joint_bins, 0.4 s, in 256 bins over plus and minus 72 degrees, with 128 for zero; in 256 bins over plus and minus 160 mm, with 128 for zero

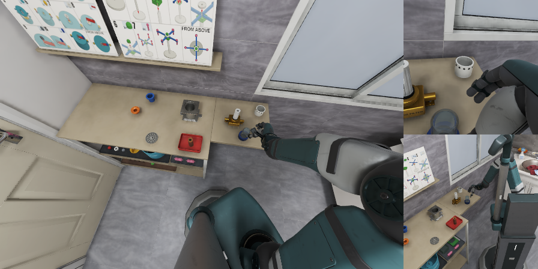R joints -48 20 136 -23 44, 364 385 115, -12 49 -86, 97 24 0, 68, tips 16 5 124, 21 88 125, 4 88 125. Torso joints 628. Base. Head 61 64. Camera -31 227 739, 21 39 -90, 88 -48 0

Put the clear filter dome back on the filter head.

124 142 122 119 128 145 128 131 128 128 124 128 128 124 128 128 128 128 128 128 128
